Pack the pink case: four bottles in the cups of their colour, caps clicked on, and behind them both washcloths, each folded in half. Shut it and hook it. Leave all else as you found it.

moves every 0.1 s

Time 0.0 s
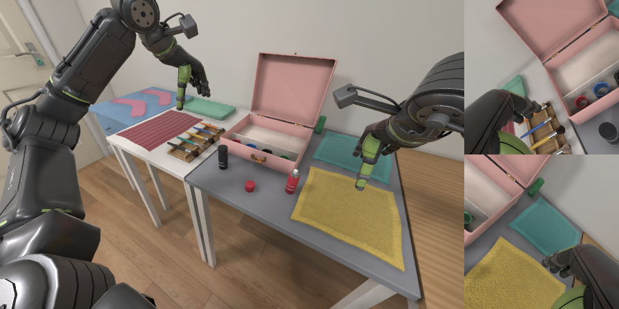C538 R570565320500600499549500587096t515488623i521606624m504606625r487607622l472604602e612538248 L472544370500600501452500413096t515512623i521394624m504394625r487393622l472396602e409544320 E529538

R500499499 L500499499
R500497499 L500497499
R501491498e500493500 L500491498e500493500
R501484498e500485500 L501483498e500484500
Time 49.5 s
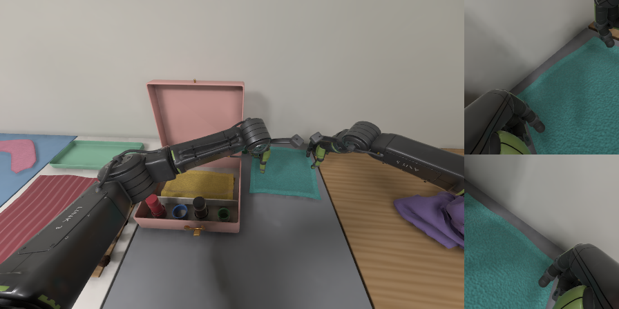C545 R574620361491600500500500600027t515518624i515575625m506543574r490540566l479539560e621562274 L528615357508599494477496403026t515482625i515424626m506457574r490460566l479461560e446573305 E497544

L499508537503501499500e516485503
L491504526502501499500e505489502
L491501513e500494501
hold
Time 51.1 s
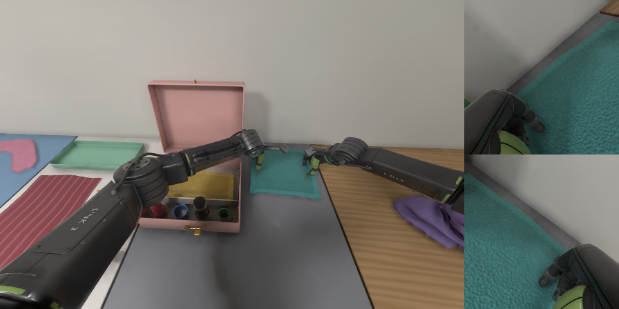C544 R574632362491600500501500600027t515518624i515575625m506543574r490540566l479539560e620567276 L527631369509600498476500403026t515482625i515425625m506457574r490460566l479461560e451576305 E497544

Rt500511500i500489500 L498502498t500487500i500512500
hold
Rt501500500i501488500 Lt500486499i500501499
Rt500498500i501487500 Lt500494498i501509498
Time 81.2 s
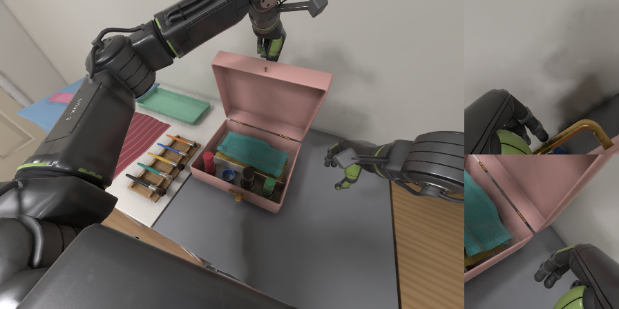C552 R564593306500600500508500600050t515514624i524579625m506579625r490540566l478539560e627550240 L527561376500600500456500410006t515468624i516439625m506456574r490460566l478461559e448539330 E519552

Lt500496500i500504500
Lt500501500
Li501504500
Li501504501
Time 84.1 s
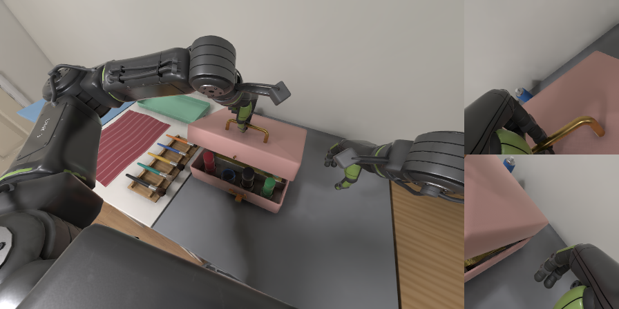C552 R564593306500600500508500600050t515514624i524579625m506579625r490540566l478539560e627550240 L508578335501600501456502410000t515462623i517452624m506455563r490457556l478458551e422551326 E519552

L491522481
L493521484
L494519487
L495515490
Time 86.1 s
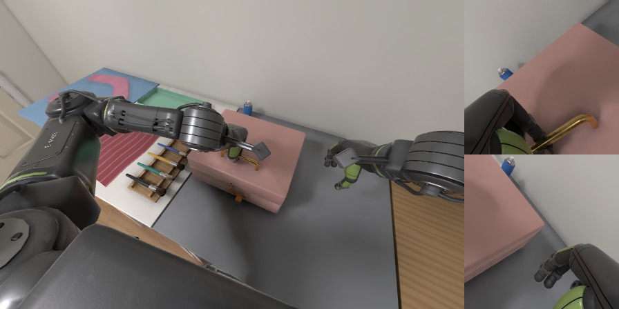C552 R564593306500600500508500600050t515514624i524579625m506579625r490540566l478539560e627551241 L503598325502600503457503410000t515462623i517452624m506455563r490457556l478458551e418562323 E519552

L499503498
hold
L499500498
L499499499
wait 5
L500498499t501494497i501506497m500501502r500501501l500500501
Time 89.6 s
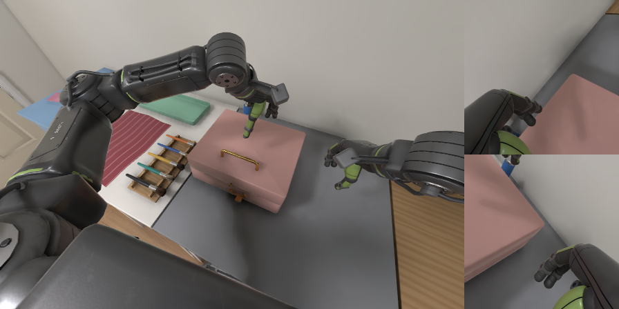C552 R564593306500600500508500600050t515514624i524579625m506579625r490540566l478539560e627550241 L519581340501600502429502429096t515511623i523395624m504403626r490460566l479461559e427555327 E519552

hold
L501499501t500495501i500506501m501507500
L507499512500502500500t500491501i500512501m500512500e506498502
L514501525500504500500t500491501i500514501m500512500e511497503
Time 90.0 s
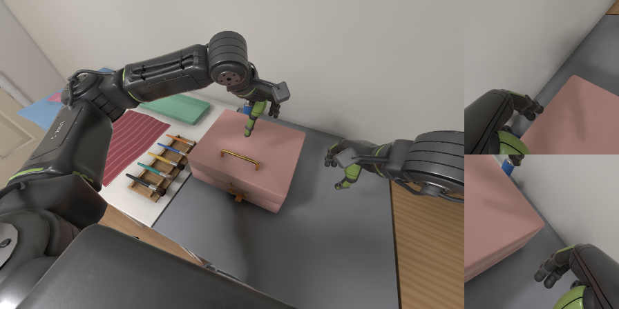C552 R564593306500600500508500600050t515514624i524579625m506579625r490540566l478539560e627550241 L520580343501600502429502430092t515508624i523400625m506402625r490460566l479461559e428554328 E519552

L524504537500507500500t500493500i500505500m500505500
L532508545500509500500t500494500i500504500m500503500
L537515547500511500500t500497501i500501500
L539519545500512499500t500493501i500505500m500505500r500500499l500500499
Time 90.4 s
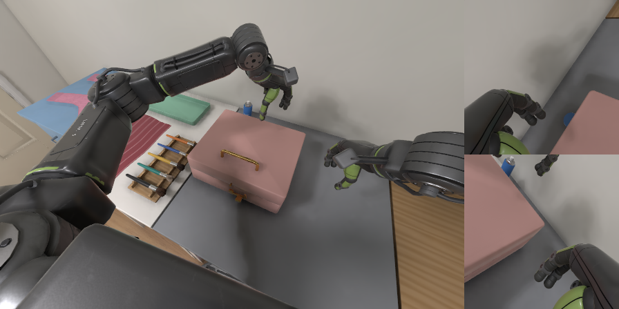C552 R564593306500600500508500600050t515514624i524579625m506579625r490540566l478539560e627551240 L533585361500600500420500440076t515499624i523408625m506408625r490460566l479461559e441556330 E519552

L540527540501513499500t500498500i500501500m500501500r501500500l500500501
L538535532501512500500r501500500
L531545518501511500500r500500501
L523549505501510499500
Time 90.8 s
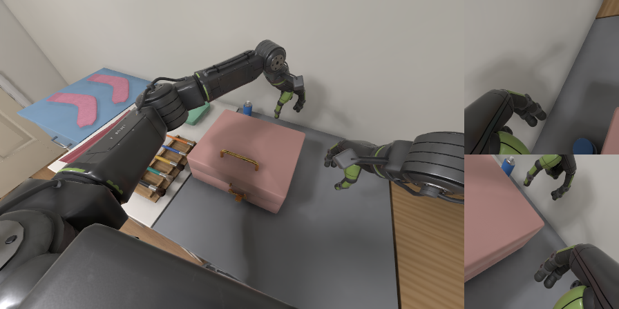C552 R564593306500600500508500600050t515514624i524579625m506579625r490540566l478539560e627551240 L548597375500600499411499454073t515497624i523409625m506409625r491460566l479461560e462562329 E519552

L511542495501507499500
L502529489501504499500
L498514492501502500500e495506499
hold
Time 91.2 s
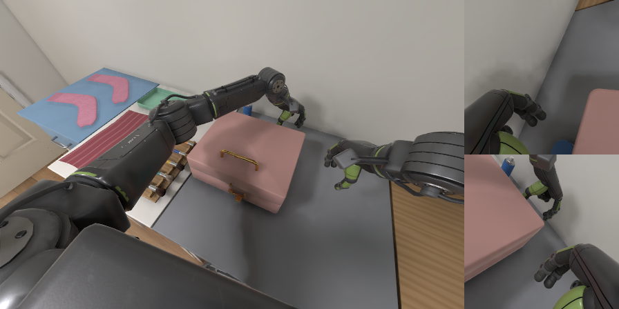C552 R564593306500600500508500600050t515514624i524579625m506579625r490540566l478539560e627550240 L553614373500600500407500463073t515497624i523409625m506409625r490460566l479461560e464569327 E519552

hold
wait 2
L499499499
L499500499
hold
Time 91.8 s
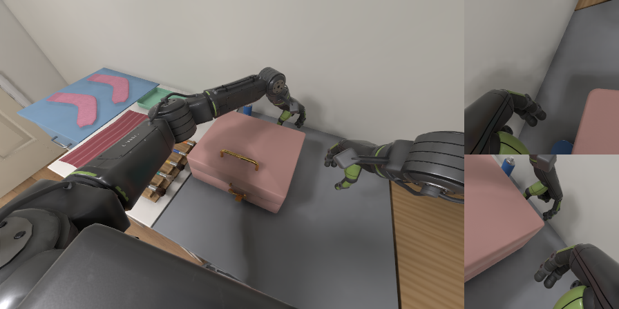C552 R564593306500600500508500600050t515514624i524579625m506579625r490540566l478539560e627550240 L553614373500600500407500463073t515497624i523409625m506409625r490460566l479461560e465568327 E519552

hold
L499499499
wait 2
L498507499t500488500i500512500m500512500
L498516499
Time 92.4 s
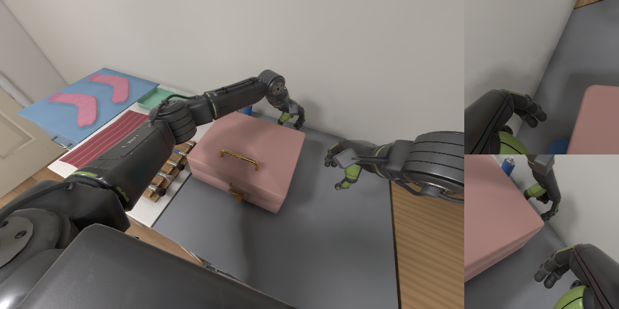C552 R564593306500600500508500600050t515514624i524579625m506579625r490540566l478539560e627550240 L553617373500600500407500463062t515492625i524415626m506415626r490460566l479461560e464569327 E519552

L499521500t500488500i500511500m500512500
L499521500t500490500i500512500m500512500
L499519500t500490500i500512500m500512500
L498515500t500491500i500512500m500511500
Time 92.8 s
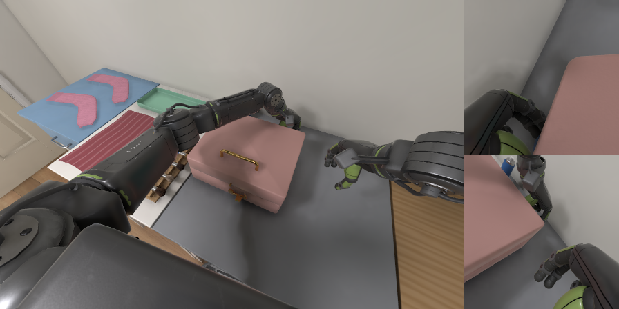C552 R564593306500600500508500600050t515514624i524579625m506579625r490540566l478539560e627550240 L553626373500600500407500463035t515479625i524430626m506430626r490460566l479461560e466574325 E519552

L499508499t500491500i500506500m500506500
Lt500496499i500503499m500502499r500500499
Lt501482495i499508497m500508496r500500497l500500498
Lt503470490i498514495m499514494
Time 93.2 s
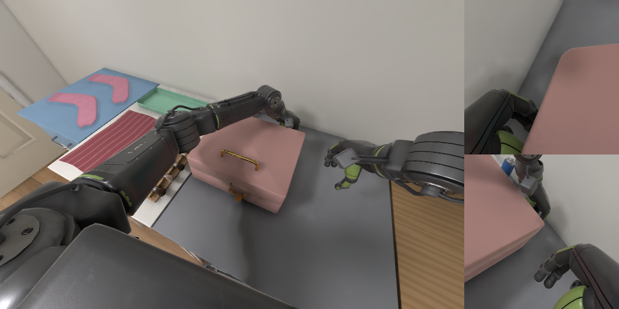C552 R564593306500600500508500600050t515514624i524579625m506579625r490540566l478539560e627550240 L553627373500600500407500463031t515478624i524432625m506432625r490460565l478460559e466575325 E519552

Lt503467489i498516495m499515494r500500497l501500497
Lt503467488i498517495m499517494r500500497
L498497499r500500497l501499498
L496487501500499500500i497517495r500500497l501500498
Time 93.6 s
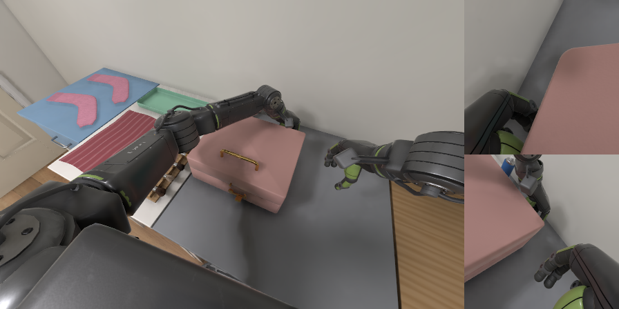C552 R564593306500600500508500600050t515514624i524579625m506579625r490540566l478539560e627550240 L553627373499600500407500463029t515476624i525433625m505432625r490460561l479460556e466575325 E519552

L493476505500497500500m500518493r500500497l500500498
L484469514500492499500
L473468523500487499500t503468489r500499497l500500498
L466468529500483500500e481481508
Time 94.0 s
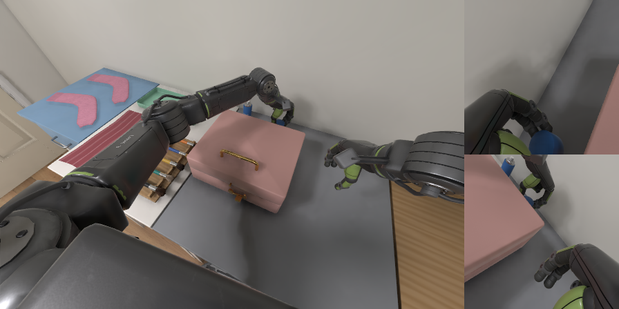C552 R564593306500600500508500600050t515514624i524579625m506579625r490540566l478539560e627550240 L544614381500600500414500450029t515477624i525433625m506432625r490460558l479460554e460570327 E519552

L465470530499480500500l500499498e483479507
L464471532500479500500
L463473532500479501500r499499499l500499498
L463476532500480501500
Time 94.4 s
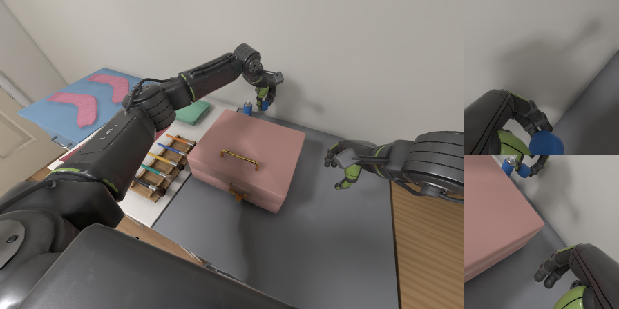C552 R564593306500600500508500600050t515514624i524579625m506579625r490540566l478539560e627550240 L528602395500600500434500425029t515477624i525433625m506432625r490459557l478459552e453561330 E519552

L464480532500483500500
L469487527500487500500r500499499l500499499
L477495520500491500500
L488499510
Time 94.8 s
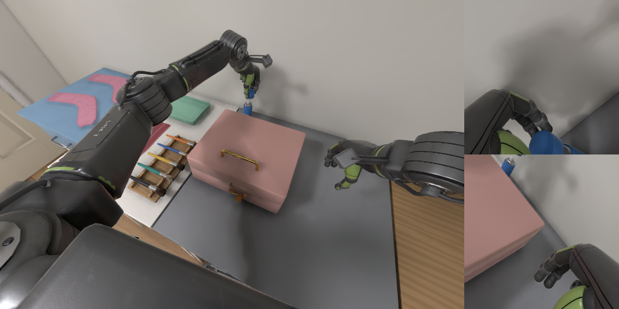C552 R564593306500600500508500600050t515514624i524579625m506579625r490540566l478539560e627550240 L517598406500600499448500414029t515477624i525433625m506432625r490458556l478458551e451558330 E519552

hold
L500499499501500500500
hold
hold
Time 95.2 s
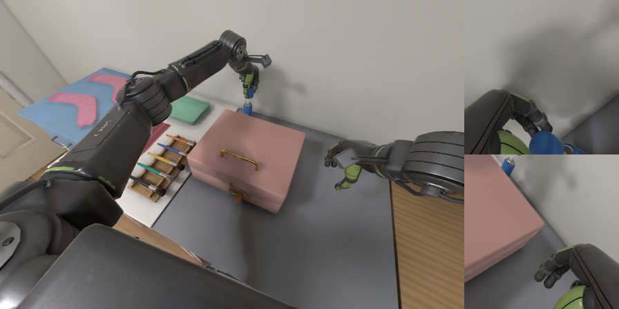C552 R564593306500600500508500600050t515514624i524579625m506579625r490540566l478539560e627550240 L517598406500600500448500414029t515477624i525433625m506432625r490458556l478458551e451558330 E519552

L499500498
L498508498
L498517498
L499521498
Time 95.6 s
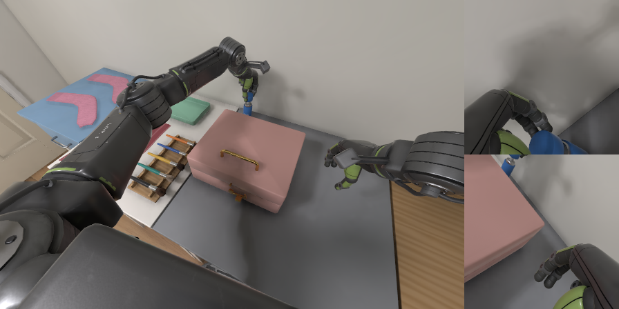C552 R564593306500600500508500600050t515514624i524579625m506579625r490540566l478539560e627550240 L516603406500600500448500414029t515477624i525433625m506432625r490458556l478458551e451560330 E519552

L499519498
L499514498
L499508498i497518494r500499500
L499506499
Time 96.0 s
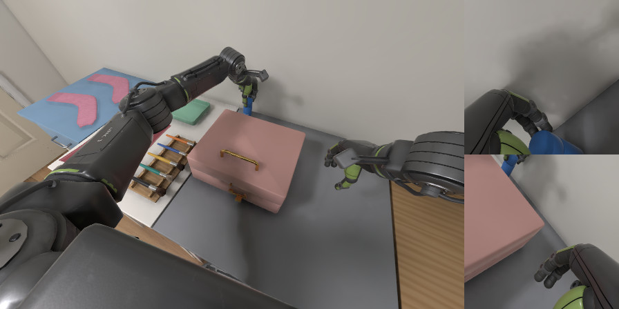C552 R564593306500600500508500600050t515514624i524579625m506579625r490540566l478539560e627550241 L516608406501600501448501414029t515477624i525433625m506432625r490457556l478458551e450563330 E519552

L499509499
L499511499
L498514499
L498515499
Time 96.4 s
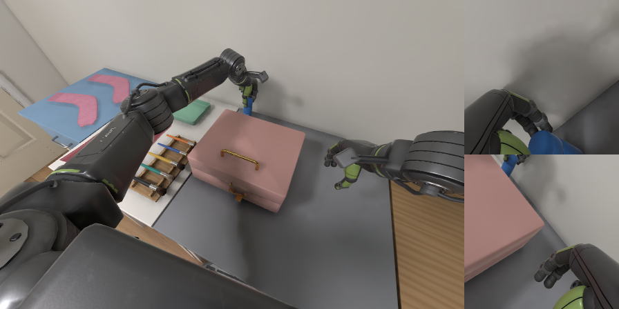C552 R564593306500600500508500600050t515514624i524579625m506579625r490540566l478539560e627551241 L517609407501600501448502414029t515477624i525433625m506432625r490457556l478458551e451564330 E519552

L498516499
L498517499
hold
L498518499
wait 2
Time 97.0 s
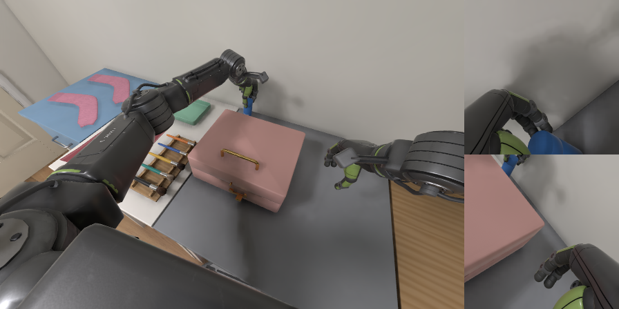C552 R564593306500600500508500600050t515514624i524579625m506579625r490540566l478539560e627551242 L517609407501600502448502414029t515477624i525434625m506433624r490457556l478458551e452564331 E519552

R488498505t500505500i500495500m500495500 L497506499
R475496508 L496495498
R462493511500501500500m500495500 L490483496
R452489511500502500500t500504500i500496500m500495500 L481470492
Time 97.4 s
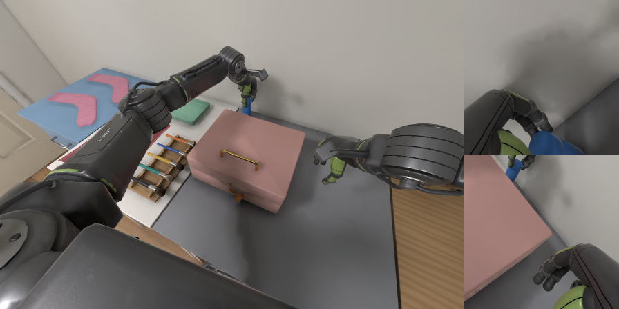C552 R554592309500600500508500600041t515519624i524574625m506574625r490540566l478539560e621550252 L515606405500600500448500414029t515477624i525434625m506433625r490457556l478458551e448563329 E519552

R446486510i500496500 L469462486500501499500
R444486511500502500500t500503500 L462461482500502500500
R445487512t500501500i500499500 L459462482500502500500
R446488513500502500500t501507499i500497499m500496499r500500499l501501499 L458464482499502500500e460484492
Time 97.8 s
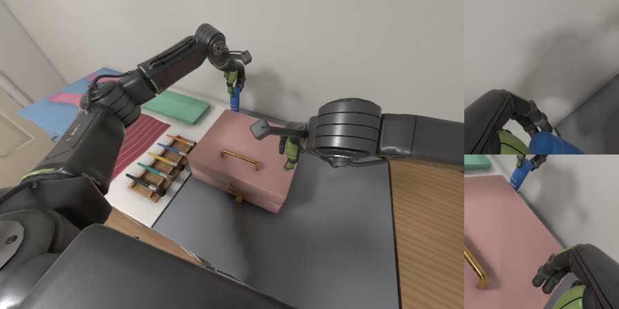C552 R531586314500600500511500599034t515522624i524570625m506571625r490540566l478539560e603545275 L500590399501600501447501415029t515477624i525434625m506433625r490457556l478458551e431558328 E519552

R449491512500502500500t500502500i500499500m500498500r500501500l501500500 L458466481499502501500e461485489
R453494510t501510498i499495499m500495498r500501498l500501498 L458467481499502501500
R463498508501501500500t500498501i500501501m500502501r500500501l500500501 L458471481
R475502505 L461474482499502500500
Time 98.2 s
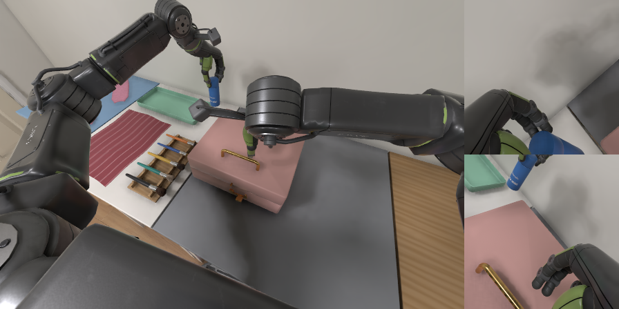C552 R511583320501600499514500599024t516528623i523567625m506567624r490541565l479540559e583541287 L481577391500600500445500417029t515477624i525434625m506433625r490457556l478458551e414553322 E519552

R489502502 L469484485
R498500500 L479492489
Ri500501500 L489497494
hold
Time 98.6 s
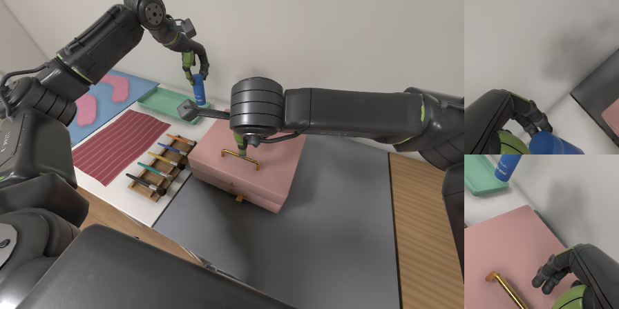C552 R507584321500600500514500599032t515523624i524570626m506570626r490540566l479539560e580541288 L471573386500600499444499417029t515477624i525434625m506433625r490457556l478458551e406552318 E519552

hold
hold
L501498498
hold
R501499497
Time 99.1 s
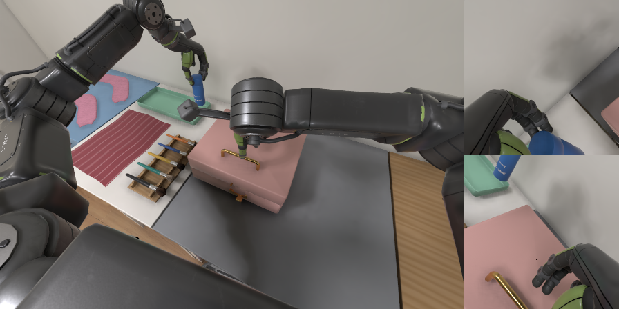C552 R507584321500600500514500599032t515523625i524570626m506570626r490540566l479539560e580541288 L471573386500600499444499417029t515477624i525434625m506433625r490457556l478458551e406552317 E519552

R502499497
hold
hold
hold
R501508499t500503500i500498500m500498500l500500499
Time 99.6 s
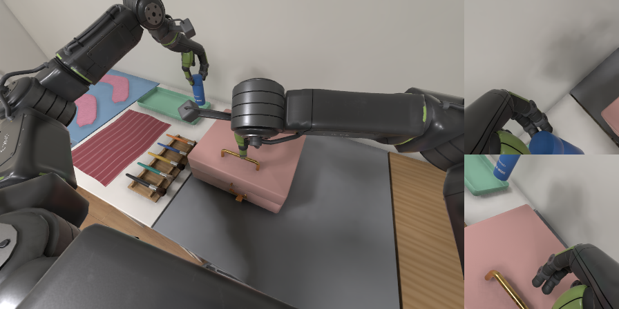C552 R508584320500600500514500599032t515523625i524570626m506570626r490540566l479539560e581541288 L471573386500600499444499417029t515477624i525434625m506433625r490457556l478458551e406552317 E519552

R502517499t500510498i500495499m500495498r500500498l500500498
R502521499t500504499i500498499m500498499r500500499l500500499
R501522499t501510498i500494499m500495499r500500498l500500499
R501520499t500500501i500499500m500500501r500500501l500500501
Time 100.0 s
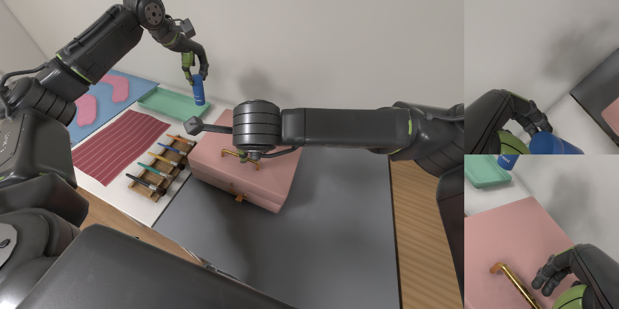C552 R508593320500600500514500599022t515530623i524567625m506566624r490540565l478539559e581546288 L471573386500600499444499417029t515477624i525434625m506433625r490457556l478458551e406552317 E519552

R501515499t501508498i499496499m500496499r500500499l500500499
R501508498t499496501i500502501m500501501r500500501l501500501
R500502498i500501501m500500501
hold
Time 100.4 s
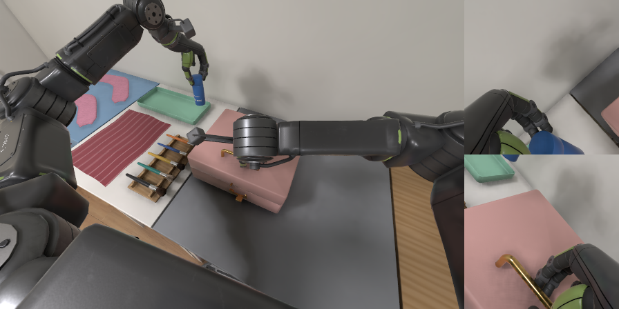C552 R508598320500600500514500599020t515531624i523566625m506565625r490540565l479539559e581548288 L471573386500600499444499417029t515477624i525434625m506433625r490457556l478458551e406552317 E519552

hold
R501499499t500504501i500495500m500494500
hold
Rt500505500i500494500m500494500
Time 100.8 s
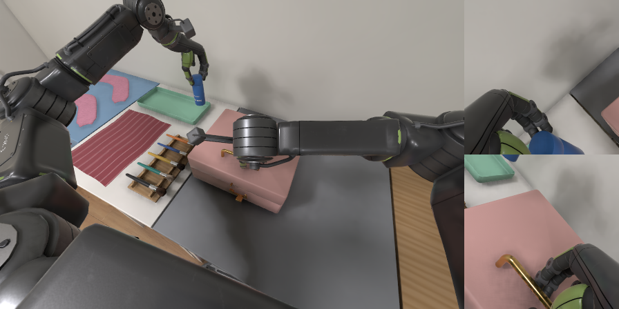C552 R508598320500600500514500599015t515532625i523562626m506561626r490540566l479539560e581548288 L471573386500600499444499417029t515477624i525434625m506433625r490457556l478458551e406552317 E519552

Rt500505500i500494500m500495500
Rt500504499i500498499m500498499
Rt501509498i500496499m500496498r500500498l500500498
Rt500503499m500498499r499500500l499500500
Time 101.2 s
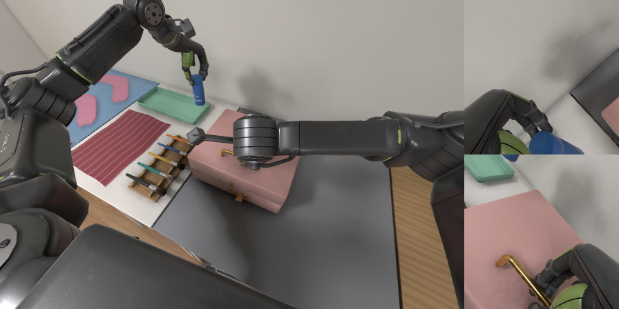C552 R508598320500600500514500599003t516539624i523557625m506556624r490540565l479539559e581548288 L471573386500600499444499417029t515477624i525434625m506433625r490457556l478458551e406552317 E519552

Rt500506498i500496499m500496499r500500499l500500499
R500498499t500505498i499496499m500497499r500500497l500500497
R501494500t501510496i499495498m500495498l501501497
R502490502
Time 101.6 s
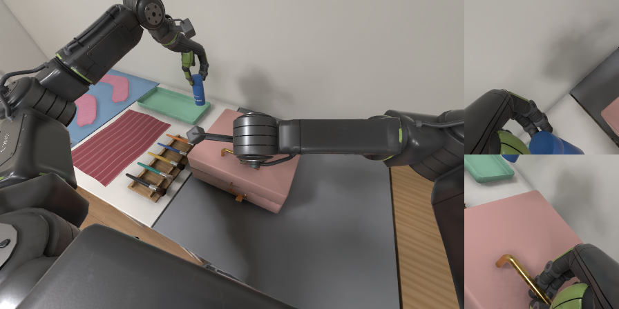C552 R508597321500600500514500599000t516542622i523554624m506552623r490540562l479540556e581548288 L471573386500600499444499417029t515477624i525434625m506433625r490457556l478458551e406552317 E519552

R504485504r500500497l501501498
R505481506i499496499l500500498
R505479509r500500497l500500498
R506476511r500501497l500500498
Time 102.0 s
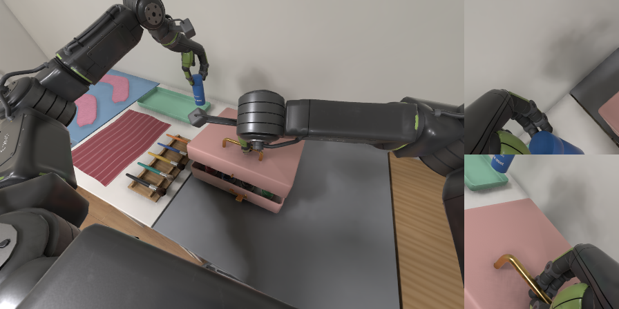C552 R510589324500600500514500599000t516542622i523554624m506551623r490540559l479540554e583544287 L471573386500600499444499417029t515477624i525434625m506433625r490457556l478458551e406552318 E519552

R508474513l500501498
R509473516l500501498
R511472519r499501498
R512472522l500501499
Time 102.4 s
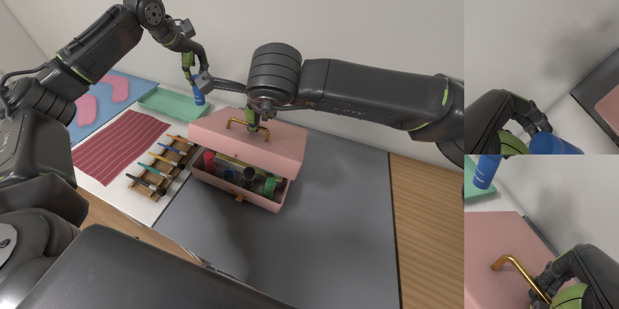C552 R514577332500600500514500599000t516543622i523554625m506551623r490541557l478541552e584538286 L471573386500600499444499417029t515477624i525434625m506433625r490457556l478458551e406552317 E519552

R513473524r500501499
R514475526r500502499
R515477527m500498499
R515479529
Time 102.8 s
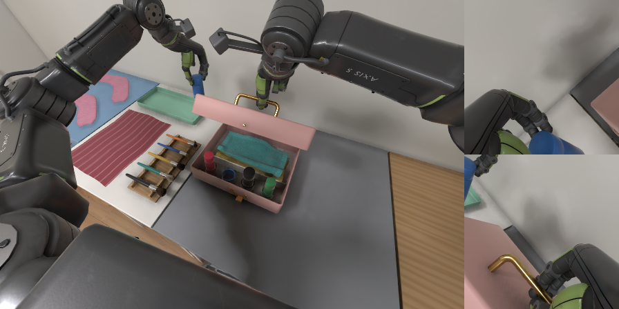C552 R520568345500600499514501599000t516543622i523555625m506551623r490543556l478542551e584534285 L471573386500600499444499417029t515477624i525434625m506433625r490457556l478458551e406552317 E519552

R515483530
R515486530
R515489528
R514492527i500495498
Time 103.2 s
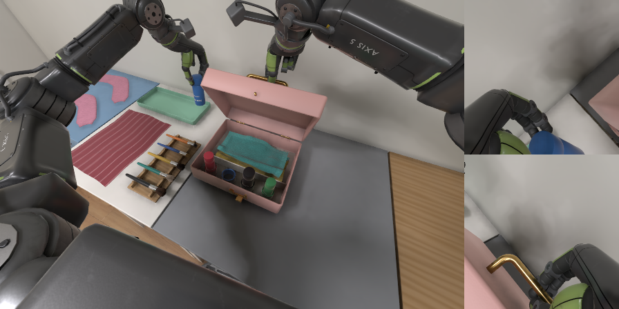C552 R527563358500600499514501599000t516543622i523554625m506551623r490543556l478542551e581532286 L471573386500600499444499417029t515477624i525434625m506433625r490457556l478458551e406552317 E519552

R513495525500500500500
R512497523
R511499520
R509500516
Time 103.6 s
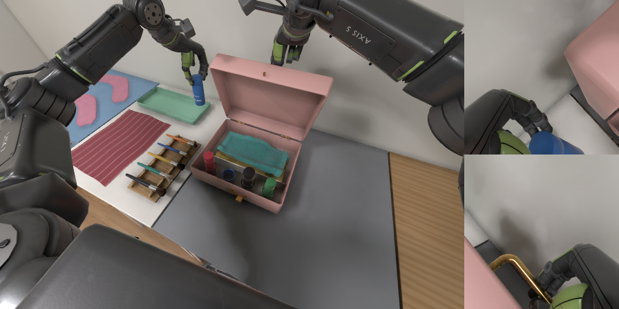C552 R531562368500600498514501599000t516543622i524553624m506551623r490543556l478542551e577532287 L471573386500600499444499417029t515477624i525434625m506433625r490457556l478458551e406552317 E519552

R507500512
R505500509
R503499504 Li497516495m500518492
R502499500
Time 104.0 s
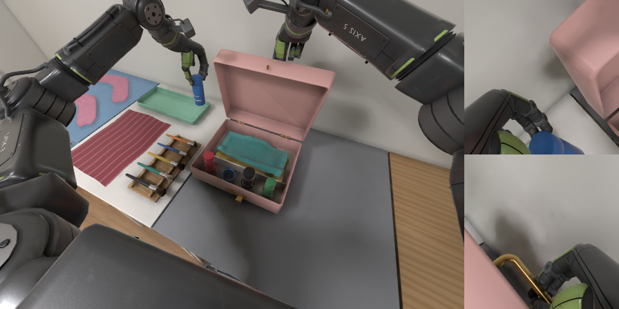C552 R533562372500600499514501599000t516543622i524553624m506551623r490543556l478542551e575532288 L471573386500600499444499417029t515477624i525433625m506433625r490457556l478458551e406552317 E519552

R501499499
hold
L501499497
L500498486500502500500
L500498472500503500500
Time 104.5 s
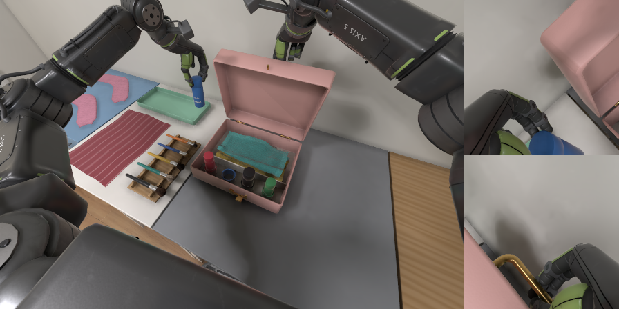C552 R533562372500600499514501599000t516543622i524553624m506551623r490543556l478542551e575532288 L470573382500600499442499418029t515477624i525433625m506433625r490457556l478458551e405552316 E519552

L502497460500505500500
L506496452500507500500
L509496449500509500500e482496485
L511497448500510500500
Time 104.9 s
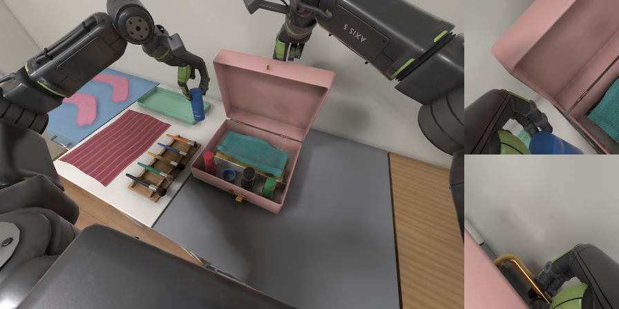C552 R534563372500600499514501599000t516543622i524553624m506551623r490543556l478542551e575532288 L473573362499600500433499425029t515477624i525433625m506433625r490457556l478458551e396552310 E519552

L514498449499510500500
L516499450499510500500
L519501451499510500500
L521503452499510500500
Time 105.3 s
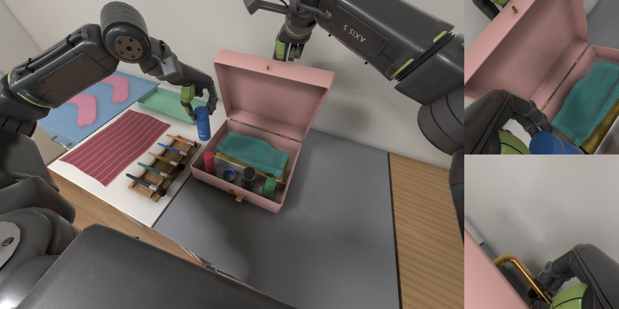C552 R534563373500600499514501599000t516543622i524553624m506551623r490543556l478542551e575532288 L480573341499600500423499436029t515477624i525433625m506433625r490457556l478458551e393552307 E519552

L524508454500510500500
L525513458500510499500
L527522468499509499500
L527528479499507500500
